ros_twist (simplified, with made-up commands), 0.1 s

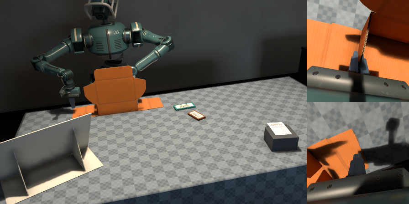R 467 -277 55, 0 0 -100, -21 -98 0, 0. L 482 118 22, 38 -1 -92, -1 -100 0, 3. Base. Camera 2188 -45 853, -89 14 -44, 19 98 -6

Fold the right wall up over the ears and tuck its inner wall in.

right_twist: {linear: {x: 0.034, y: -0.106, z: -0.110}, angular: {x: 0.04, y: 0.03, z: 1.16}}
right_gripper: {position: 0.000}
left_twist: {linear: {x: 0.000, y: 0.000, z: 0.000}, angular: {x: 0.00, y: 0.00, z: 0.00}}
left_gripper: {position: 0.000}
cmd_vel: {linear: {x: 0.000, y: 0.000}, angular: {z: 0.00}}
